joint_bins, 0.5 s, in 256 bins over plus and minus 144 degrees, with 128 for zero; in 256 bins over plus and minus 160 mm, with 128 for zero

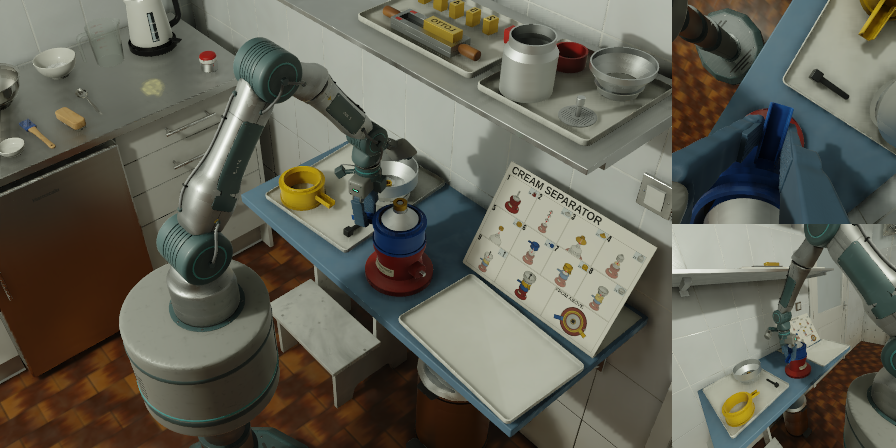R joints -12 29 115 0 36 71, 510 98 151, 0 0 -100, 86 51 0, 25. Torso joints 268. Base. Camera -201 -1200 1449, 32 67 -67, 89 -46 -4

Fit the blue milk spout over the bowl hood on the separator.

128 128 128 128 128 128 120 128 128 128 128
